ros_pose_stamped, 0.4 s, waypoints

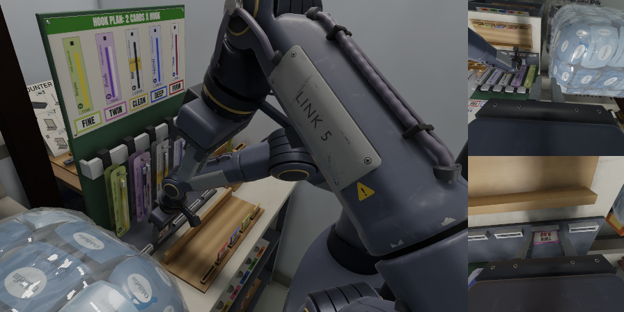R 581 66 47, 32 0 -95, -1 100 0, 49. L 327 251 485, 40 0 -92, 0 100 0, 17. Base. Camera 124 518 721, 39 -75 -54, -86 -50 8
right_pose: {position: {x: 0.5814, y: 0.0655, z: 0.0470}, orientation: {x: -0.004, y: 0.987, z: 0.001, w: 0.160}}
right_gripper: {position: 0.0491}
left_pose: {position: {x: 0.3270, y: 0.2505, z: 0.4849}, orientation: {x: 0.000, y: 0.979, z: 0.000, w: 0.206}}
left_gripper: {position: 0.0169}
base: {forward: 0.0000, left: 0.0000, turn_left: 0.000}

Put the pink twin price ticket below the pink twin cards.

right_pose: {position: {x: 0.5815, y: 0.0657, z: 0.0462}, orientation: {x: -0.004, y: 0.988, z: -0.001, w: 0.155}}
right_gripper: {position: 0.0611}
left_pose: {position: {x: 0.3274, y: 0.2500, z: 0.4851}, orientation: {x: 0.000, y: 0.980, z: 0.002, w: 0.199}}
base: {forward: -0.0009, left: 0.0004, turn_left: 0.001}
